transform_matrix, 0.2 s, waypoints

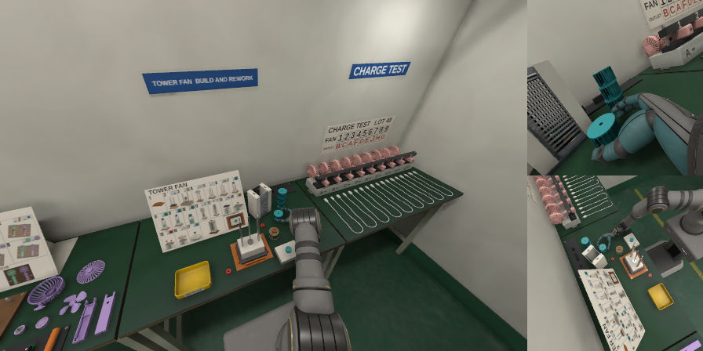R 583 -189 24, 68 68 -28, 70 -71 0, 64, tips 13 1 105, 20 77 105, 5 77 105. Base. Camera 21 127 776, 75 -29 -60, -36 -93 0
matrix: 0.194 0.705 0.682 0.583 0.197 -0.710 0.677 -0.189 0.961 0.003 -0.277 0.024; gripper: 0.064; thumb: 0.013 0.001 0.105; index: 0.020 0.077 0.105; middle: 0.005 0.077 0.105
base: 0.000 0.000 0.000

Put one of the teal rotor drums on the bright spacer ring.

matrix: 0.194 0.704 0.683 0.588 0.198 -0.710 0.676 -0.183 0.961 0.003 -0.277 0.021; thumb: 0.013 0.000 0.104; middle: 0.005 0.078 0.105
